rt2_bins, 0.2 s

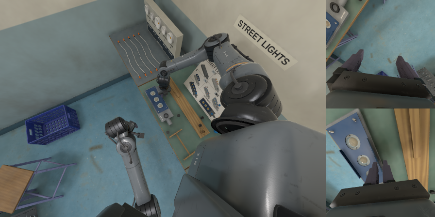R 362 -437 887, 1 1 -100, -72 -70 -2, 16. L 389 -53 1056, 0 0 -100, 0 100 0, 94. Base. Camera 184 -50 1725, 15 -32 -94, -91 -42 0

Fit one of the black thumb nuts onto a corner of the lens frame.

0 92 129 131 127 129 76 211 128 128 128 128 128 128 0 128 128 128
